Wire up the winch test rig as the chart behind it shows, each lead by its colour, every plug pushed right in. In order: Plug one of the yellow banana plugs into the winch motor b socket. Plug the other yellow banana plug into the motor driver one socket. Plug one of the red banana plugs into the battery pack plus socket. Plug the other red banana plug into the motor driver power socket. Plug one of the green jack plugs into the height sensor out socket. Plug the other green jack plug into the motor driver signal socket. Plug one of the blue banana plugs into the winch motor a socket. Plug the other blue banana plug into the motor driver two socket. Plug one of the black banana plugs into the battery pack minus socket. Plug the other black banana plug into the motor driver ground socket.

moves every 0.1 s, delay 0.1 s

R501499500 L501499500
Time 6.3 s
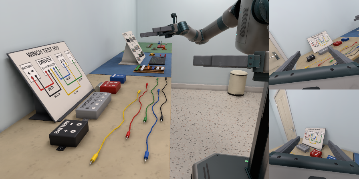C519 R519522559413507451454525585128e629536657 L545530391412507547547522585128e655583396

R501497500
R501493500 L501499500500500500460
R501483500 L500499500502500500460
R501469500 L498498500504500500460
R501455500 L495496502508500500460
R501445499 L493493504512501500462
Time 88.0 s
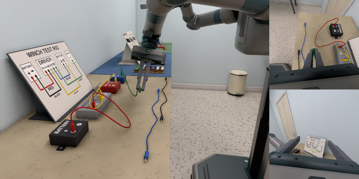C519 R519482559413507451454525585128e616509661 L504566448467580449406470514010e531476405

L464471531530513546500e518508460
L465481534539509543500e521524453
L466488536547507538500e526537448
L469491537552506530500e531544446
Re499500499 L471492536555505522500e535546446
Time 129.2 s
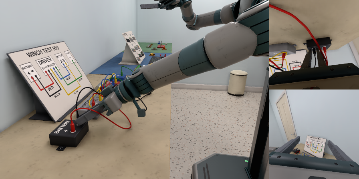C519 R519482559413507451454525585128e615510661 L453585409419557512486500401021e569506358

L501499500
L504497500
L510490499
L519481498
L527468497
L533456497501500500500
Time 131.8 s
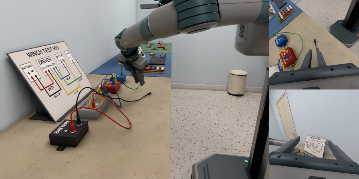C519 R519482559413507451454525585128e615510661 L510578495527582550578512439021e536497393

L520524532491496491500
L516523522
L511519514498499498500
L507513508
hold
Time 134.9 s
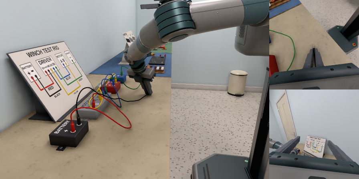C519 R519482559413507451454525585128e615510661 L521596509530584545583500444010e530504407

L500472500501495500500
L498457499501491502500
L496446497503489505500e507464479
L489437492505491513500
L483434486506497522500
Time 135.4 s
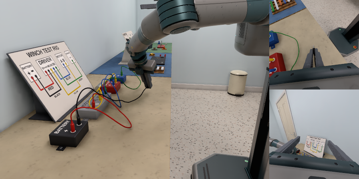C519 R519482559413507451454525585128e615510661 L519582509523584549588505452010e533492400

L475439478505506534500
L468447472502513543500e525462463
L465462468497515547500e523466470
L465474467492514547500e520482473
L465483467488511546500e516509476
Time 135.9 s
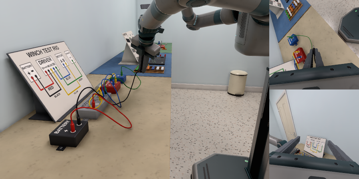C519 R519482559413507451454525585128e615510661 L509563500489584553572543446010e540479388

L463489464483507547500e512534479
L459491461479504548500e509550482
L456491457474502549500
L455490454469502548500
L456489453463504544500
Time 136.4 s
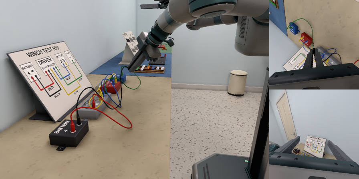C519 R519482559413507451454525585128e615510661 L494559486443573537529560426010e546489379

L458490453458506538500e492506510
L459492453458505531500e492500511
L460493454461503524500e492496512
L459495457471497517500e493499511
L458498461481492511500e492500511
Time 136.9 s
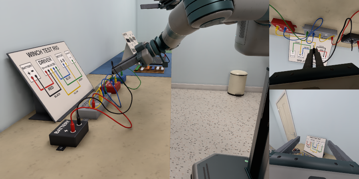C519 R519482559413507451454525585128e615510661 L475556466412546509499517401010e544492382

L460505468490489503500e490501514
L465514476495490495500e489499515
L475528484497492488500e490500514
L484539491498495484500e489500516
L493545496498498485500
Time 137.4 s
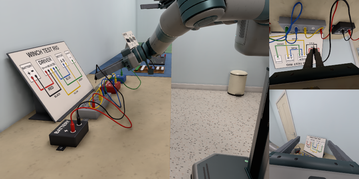C519 R519482559413507451454525585128e615510661 L460561455413548492511504401010e540492387

L499546498498499488500
L503540499
L505530500500500496500
L506518500
L506509501
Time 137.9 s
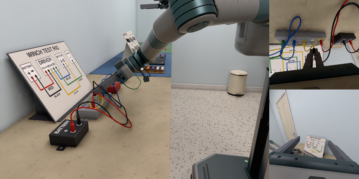C519 R519482559413507451454525585128e615510661 L460577454420559490513500401010e538497390

L505504501
L504502500
hold
hold
hold
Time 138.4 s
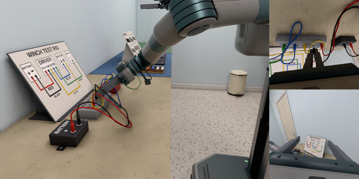C519 R519482559413507451454525585128e615510661 L461579454420559490512500401010e538498390

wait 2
L501500500
L501500500499500501500e497500505
L501502500e497501505
L501505500e497502505
L501509500
L501513500
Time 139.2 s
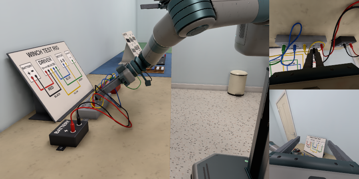C519 R519482559413507451454525585128e615510661 L461580454419558490512500401010e538498391

L501516500
L501517500
L501519499
L501517499
L501517499
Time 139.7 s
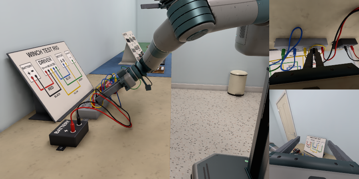C519 R519482559413507451454525585128e615510661 L461585455418556489513500401010e537503392

L501513499
hold
hold
L501510499
L501506499e499496501
L501502499e499495501
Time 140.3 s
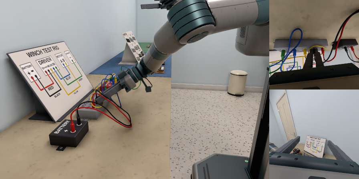C519 R519482559413507451454525585128e615510661 L461585455418556489513500401010e537504392

L501499499e499494501
L501498499e500495499
L501497500e500496499
Le499499502
hold
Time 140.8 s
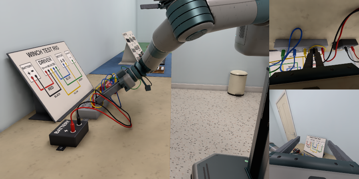C519 R519482559413507451454525585128e615510661 L461585455419558490512500401010e537501392

hold
hold
L502497500500500501511
hold
hold
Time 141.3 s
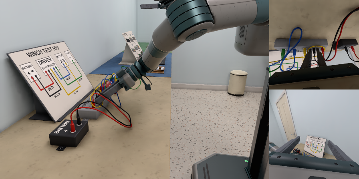C519 R519482559413507451454525585128e615509661 L461584455419558490512500401021e537501392

L501500499500500500500
hold
L502499500
L506495500
L514486502
L524475503e503487493
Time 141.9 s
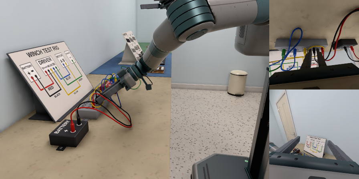C519 R519482559413507451454525585128e615510661 L463583454419558490513500401021e538501391

L535459505e505478489
L543444505e507471486
L546432506e509467485
L545428505500500500539e509463487
L538435504
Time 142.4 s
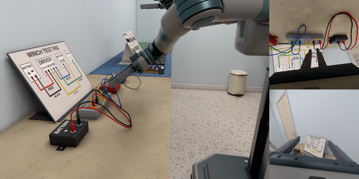C519 R519482559413507451454525585128e615509661 L478562457419558490512500401026e541490386

L529446503
L518463501
L510478500
hold
L502495500
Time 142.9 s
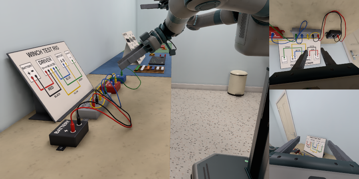C519 R519482559413507451454525585128e615510661 L485548458419558490512500401060e543483383

hold
hold
hold
hold
hold
